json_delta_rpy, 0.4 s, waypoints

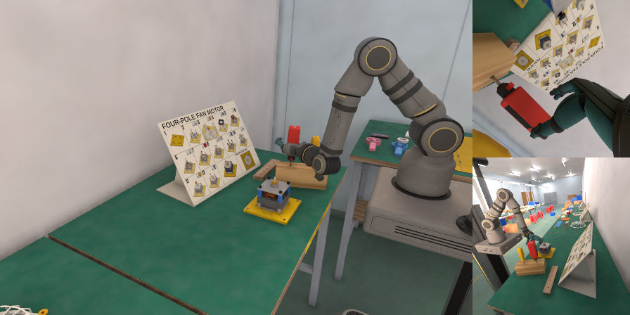R 466 -66 185, 29 -96 0, 96 29 0, 70, tips 13 -1 105, 17 82 106, 3 81 106. Base. Camera 139 938 577, 44 -80 -40, -87 -49 1

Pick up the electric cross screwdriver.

{"arm": {"position": {"x": -0.6, "y": -0.6, "z": -34.9}, "rotation": {"roll": 0.2, "pitch": 0.2, "yaw": 0.1}, "grip": 0.89, "thumb": {"thumb_x": -0.1, "thumb_y": -2.2, "thumb_z": -0.3}, "index": {"index_x": 0.0, "index_y": 0.0, "index_z": -1.0}, "middle": {"middle_x": 0.0, "middle_y": 0.8, "middle_z": 0.3}}, "base": {"forward": -0.1, "left": -0.1, "turn_left": 0.0}}
